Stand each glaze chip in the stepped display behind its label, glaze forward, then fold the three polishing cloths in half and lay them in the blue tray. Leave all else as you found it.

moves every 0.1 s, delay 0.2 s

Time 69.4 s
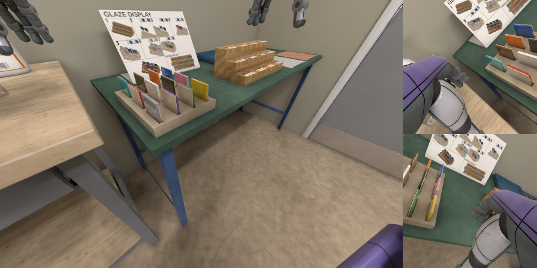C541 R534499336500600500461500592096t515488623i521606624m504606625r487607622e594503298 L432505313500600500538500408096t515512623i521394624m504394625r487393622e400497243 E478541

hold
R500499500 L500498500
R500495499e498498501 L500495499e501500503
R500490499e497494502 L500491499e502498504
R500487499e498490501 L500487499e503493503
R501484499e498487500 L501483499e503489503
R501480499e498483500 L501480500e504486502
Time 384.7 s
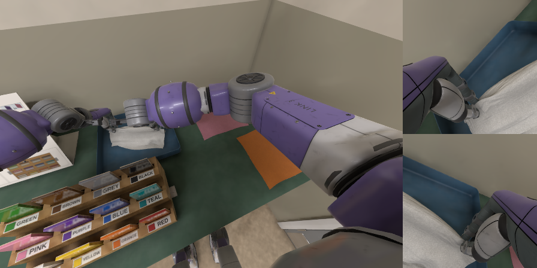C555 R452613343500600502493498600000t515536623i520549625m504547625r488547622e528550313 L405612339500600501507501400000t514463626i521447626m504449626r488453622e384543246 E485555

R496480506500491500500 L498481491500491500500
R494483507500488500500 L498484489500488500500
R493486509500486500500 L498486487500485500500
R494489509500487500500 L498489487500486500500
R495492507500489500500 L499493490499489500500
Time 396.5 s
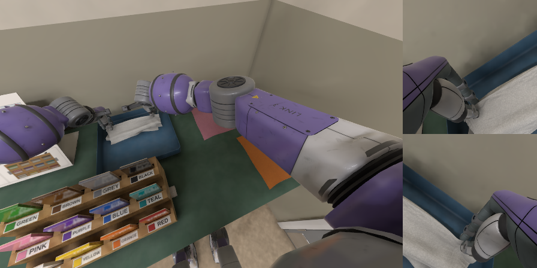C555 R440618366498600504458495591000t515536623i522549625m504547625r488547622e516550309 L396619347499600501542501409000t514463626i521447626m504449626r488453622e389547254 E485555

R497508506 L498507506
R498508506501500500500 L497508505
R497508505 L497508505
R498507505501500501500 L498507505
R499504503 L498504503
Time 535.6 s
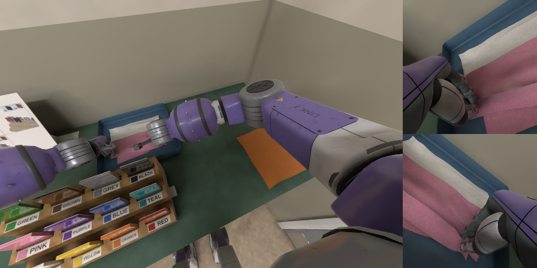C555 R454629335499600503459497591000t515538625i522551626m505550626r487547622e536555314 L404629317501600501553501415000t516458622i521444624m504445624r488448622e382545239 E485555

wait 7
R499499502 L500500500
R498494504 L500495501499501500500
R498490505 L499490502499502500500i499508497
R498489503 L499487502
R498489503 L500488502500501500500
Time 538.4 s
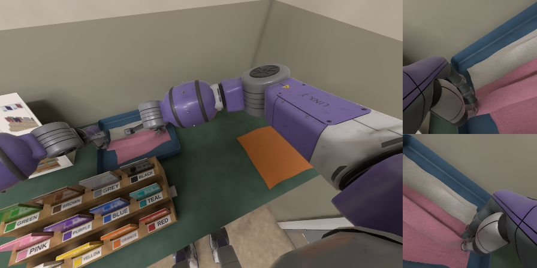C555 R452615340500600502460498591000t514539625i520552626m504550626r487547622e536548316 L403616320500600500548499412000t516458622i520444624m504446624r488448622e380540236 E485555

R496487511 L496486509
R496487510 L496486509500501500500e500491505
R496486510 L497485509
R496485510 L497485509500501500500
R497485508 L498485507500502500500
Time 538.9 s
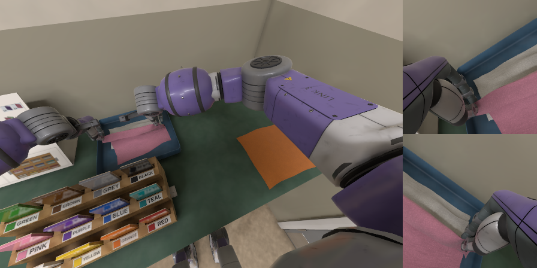C555 R450608345500600501459499591000t514539625i520552626m504550626r487547622e534543317 L401608325500600500547500411000t516458622i520444624m504446624r488448622e380536238 E485555

R498484507 L498484505
R499483505 L499483503500501500500
R499484502 L500483501500501500500
R500482501 L501482500500502500500
R501482499 L501483499
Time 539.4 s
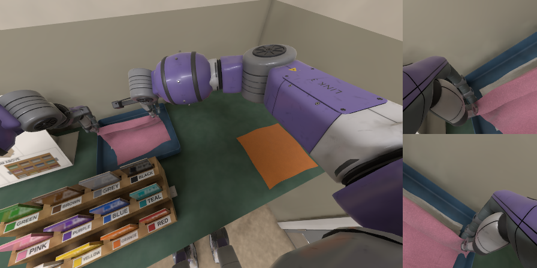C555 R448599349500600501459499591000t514539625i520552626m504550626r487547622e533538317 L400599328500600499544500410000t516458622i520444624m504446624r488448622e380533239 E485555

R502483497 L501483497500501500500
R502484496 L502484495500501500500
R503484494 L503484493500501500500
R504485492 L504485492500501500500
R504485491 L504485492
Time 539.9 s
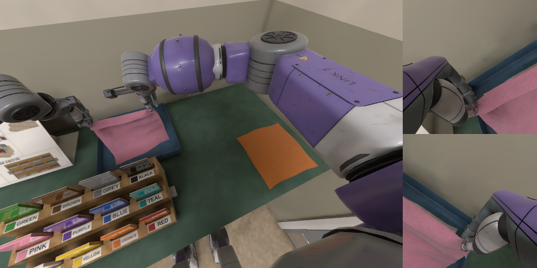C555 R449590348500600501459499591000t514539625i520552626m504550626r487547622e535533318 L401589326500600500542500409000t516458622i520444624m504446624r488448622e379530236 E485555

R504485491 L505486492
R504485492 L504486492
R504485492 L503485492500501500500
R503485493 L503485493e499492494
R503484494 L503484494
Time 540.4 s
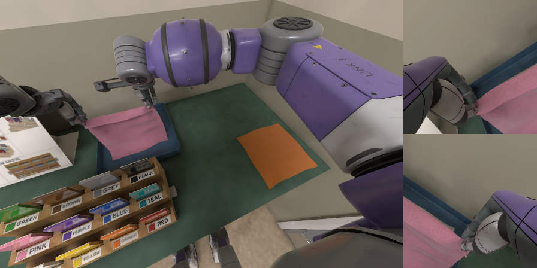C555 R451581343499600501459499591000t514539625i520552626m504550626r487547622e538529319 L403581322499600500541500409000t516458622i520444624m504446624r488448622e378528232 E485555

R503483495 L502483495
R502484495 L502485495
R501484496 L502484497
R501487497 L502487497
R501492498 L501492498
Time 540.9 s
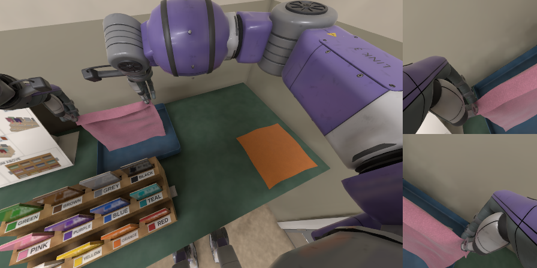C555 R453573340499600501459499591000t514539625i520552626m504550626r487547622e539524319 L405573319499600500541500409000t516458622i520444624m504446624r488448622e377525230 E485555

hold
hold
hold
hold
hold
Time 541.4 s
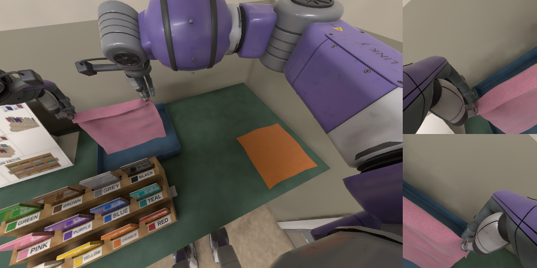C555 R453570339500600501459499591000t514539625i520552626m504550626r487547622e540522319 L405570318499600500541500409000t516458622i520444624m504446624r488448622e377524229 E485555

hold
hold
hold
hold
hold
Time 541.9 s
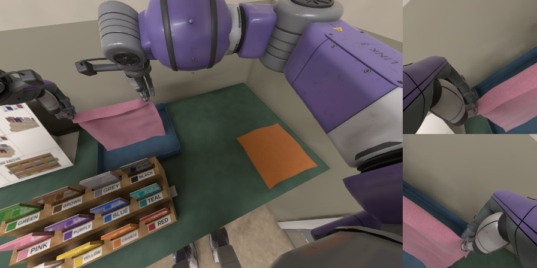C555 R453570339500600501459499591000t514539625i520552626m504550626r487547622e540522319 L405570318499600500541500409000t516458622i520444624m504446624r488448622e377524229 E485555

hold
hold
hold
hold
hold
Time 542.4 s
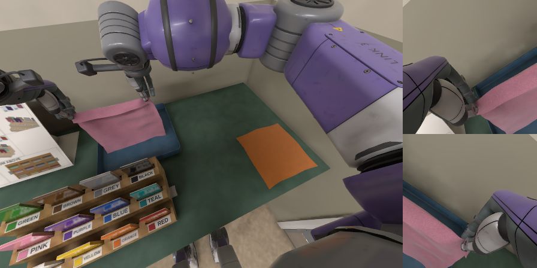C555 R453570339500600501459499591000t514539625i520552626m504550626r487547622e540522319 L405570318499600500541500409000t516458622i520444624m504446624r488448622e377524229 E485555

hold
hold
hold
hold
hold
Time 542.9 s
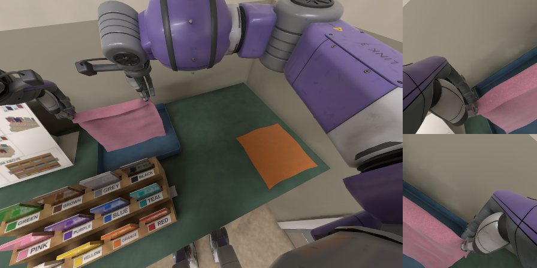C555 R453570339500600501459499591000t514539625i520552626m504550626r487547622e540522319 L405570318499600500541500409000t516458622i520444624m504446624r488448622e377524229 E485555

hold
hold
hold
hold
hold
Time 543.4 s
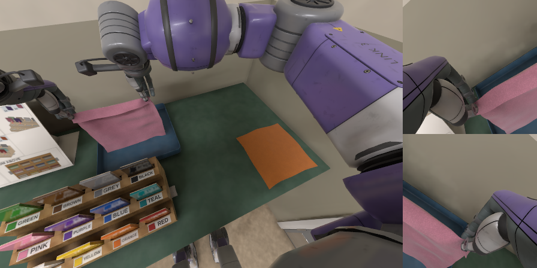C555 R453570339500600501459499591000t514539625i520552626m504550626r487547622e540522319 L405570318499600500541500409000t516458622i520444624m504446624r488448622e377524229 E485555

R501501497 L501502497
R503502494 L503504494
R504503493 L503505493
R503503493 L503505493
R503503493 L503505493
R503503493 L503505493
R503503493 L503505493
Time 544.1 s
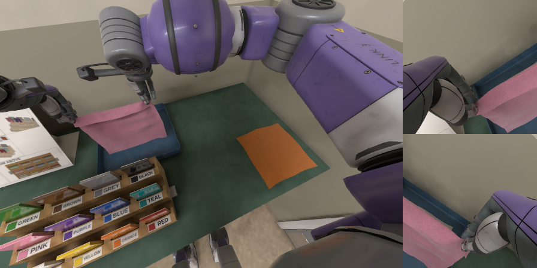C555 R454571337500600501459499591000t514539625i520552626m504550626r487547622e541522319 L406572315499600500541500409000t516458622i520444624m504446624r488448622e377525227 E485555

R503503493 L503505493
R503502493 L503505493500500499500
R503502494 L503505493
R502502496 L502503496
hold
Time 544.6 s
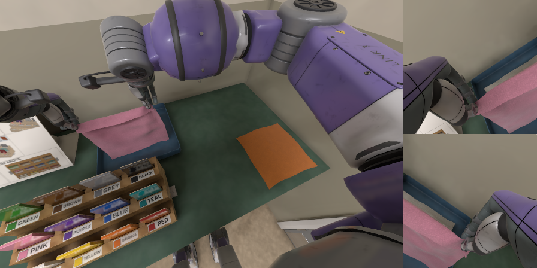C555 R456573333499600501459499591000t514539625i520552626m504550626r487547622e542523320 L408575311500600500541500409000t516458622i520444624m504446624r488448622e377526225 E485555

R500500500
hold
hold
R498503504 L498504504
R496507509 L496507508
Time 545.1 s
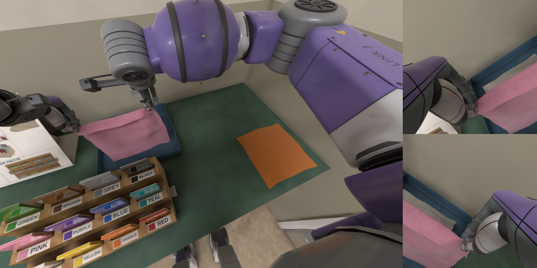C555 R457573332500600501459499591000t514539625i520552626m504550626r487547622e542523320 L408576310500600500541500409000t516458622i520444624m504446624r488448622e377526224 E485555

R496509510 L495509510
R495509510 L495509511
R495509510 L495509510
R496509510 L496509510
R496509510 L496509510
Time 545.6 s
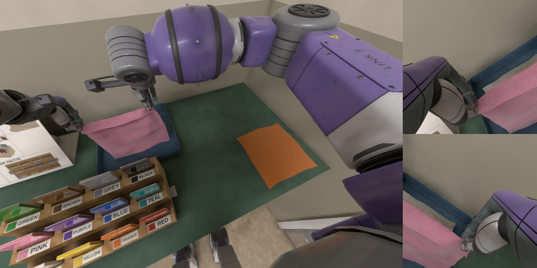C555 R455576336500600501459499591000t514539625i520552626m504550626r487547622e541525319 L406579314500600500541500409000t516458622i520444624m504446624r488448622e377527227 E485555

R495509511 L495508510
R495509510500499501500 L495508510e501500507
R496509510 L496509510e502499510
R496509510500500500500 L496509511
R496509510 L495509510
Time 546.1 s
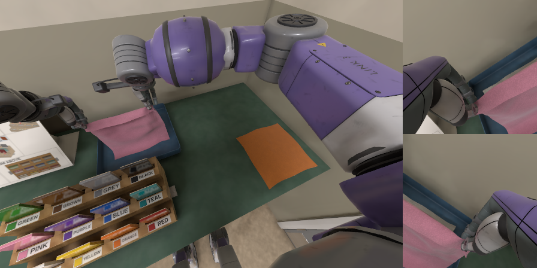C555 R452581341499600501459499591000t514539625i520552626m504550626r487547622e539528319 L404584320500600500541499409000t516458622i520444624m504446624r488448622e378528231 E485555

R495509510 L495509509
R495509510 L496509509
R496509510 L496509510
R496509510 L496510510
R496509509 L495510510
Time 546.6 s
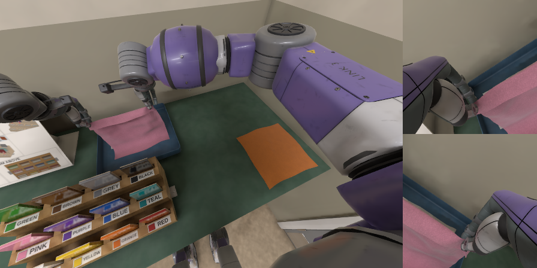C555 R450586347500600500459499591000t514539625i520552626m504550626r487547622e536531319 L402589325500600500541500409000t516458622i520444624m504446624r488448622e379529235 E485555

R496510509 L496509510
R496510510 L496509509
R496510510 L496510509
R496510509 L496510509
R496510509 L495510509
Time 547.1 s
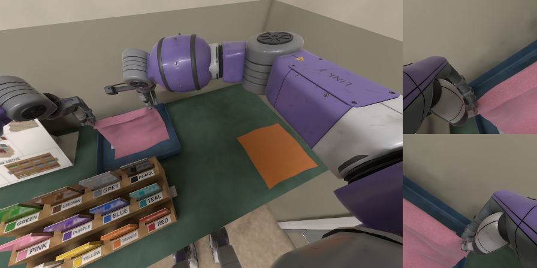C555 R447592352499600500459499591000t514539625i520552626m504550626r487547622e533534318 L399594331500600500541500409000t516458622i520444624m504446624r488448622e380531239 E485555

R496511509 L496511509
R496511509 L496511509
R496510508 L496510509
R496510509 L496510509
R496510509 L496511509
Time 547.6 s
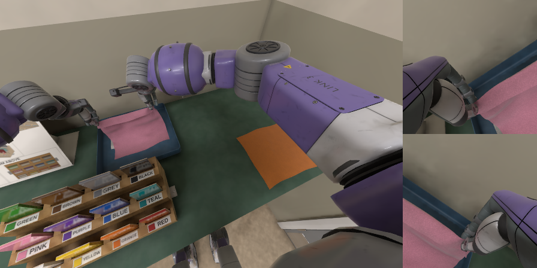C555 R445597357499600500459499591000t514539625i520552626m504550626r487547622e529537317 L397600336500600500541500409000t516458622i520444624m504446624r488448622e382534244 E485555

R496510509 L496511509500500501500
R496511509 L496510509
R496511508 L496510508e504501509
R496511509 L496511508
R496510509 L496510509
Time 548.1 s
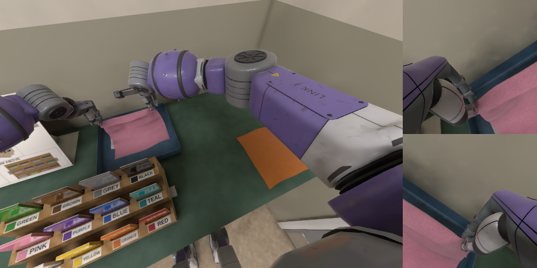C555 R443603362499600500459499591000t514539625i520552626m504550626r487547622e524540315 L395606341500600500541500409000t516458622i520444624m504446624r488448622e384536249 E485555

R496510508 L496510509
R496509507 L497509507
R498505505 L498505504
hold
L501500500
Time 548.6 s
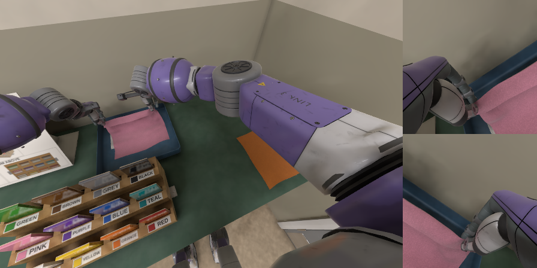C555 R441609367499600500459500591000t514539625i520552626m504550626r487547622e518544312 L393611345500600500541500409000t516458622i520444624m504446624r488448622e387538253 E485555

hold
hold
hold
R503500496 L503499496
R506499491 L506499491
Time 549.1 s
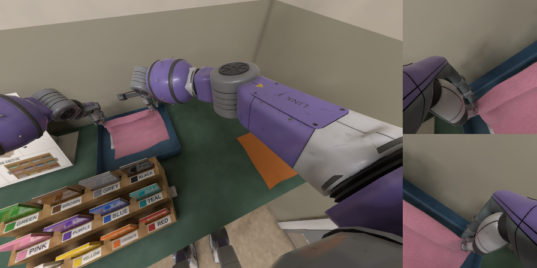C555 R441609367499600501459499591000t514539625i520552626m504550626r487547622e517544311 L392612346500600500541500409000t516458622i520444624m504446624r488448622e387539253 E485555

R507499489 L507498488
R507499488 L507499488
R507500488 L506500489500500499500
R507501489 L506500489
R507503490 L507501489
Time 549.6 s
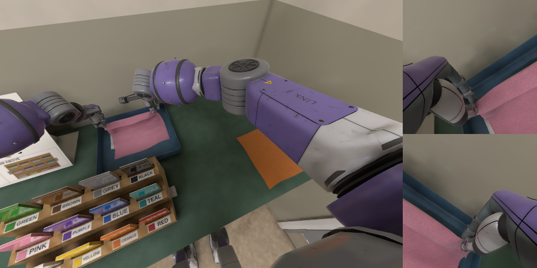C555 R443609363499600501459499591000t514539625i520552626m504550626r487547622e523543314 L395611341500600500541500409000t516458622i520444624m504446624r488448622e385538250 E485555

R506504489 L507503488
R506506490 L507504489
R506507490 L507505489
R506507491 L506505490
R505507490 L506506489
